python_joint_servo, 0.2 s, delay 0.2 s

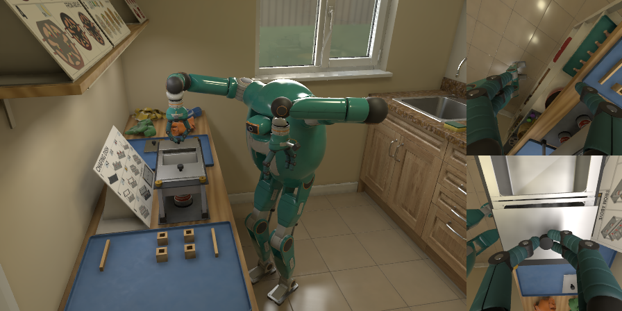R joints 101 52 -67 90 -80 99 -91, 494 -132 212, 1 0 -100, 88 -48 1, 12, tips 0 -14 145, 12 13 145, -12 17 146. L joints 99 99 -75 122 -71 90 46, 359 342 204, 1 1 -100, 100 1 1, 100, tips 0 59 145, 12 -58 147, -12 -58 147. Torso joints 476. Base. Camera 1136 1076 775, -55 -71 -43, -79 62 -1
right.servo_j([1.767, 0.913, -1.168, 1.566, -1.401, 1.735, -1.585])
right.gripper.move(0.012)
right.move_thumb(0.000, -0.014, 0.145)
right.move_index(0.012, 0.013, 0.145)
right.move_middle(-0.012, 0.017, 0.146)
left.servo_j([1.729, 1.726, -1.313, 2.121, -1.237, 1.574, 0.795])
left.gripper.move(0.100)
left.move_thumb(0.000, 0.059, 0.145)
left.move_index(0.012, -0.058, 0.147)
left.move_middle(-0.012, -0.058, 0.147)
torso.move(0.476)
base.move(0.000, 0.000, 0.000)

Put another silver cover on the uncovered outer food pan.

right.servo_j([1.767, 0.888, -1.172, 1.554, -1.416, 1.723, -1.584])
right.gripper.move(0.000)
right.move_thumb(0.000, -0.001, 0.139)
right.move_index(0.012, 0.004, 0.141)
right.move_middle(-0.012, 0.004, 0.141)
left.move_index(0.012, -0.058, 0.146)
left.move_middle(-0.012, -0.058, 0.146)
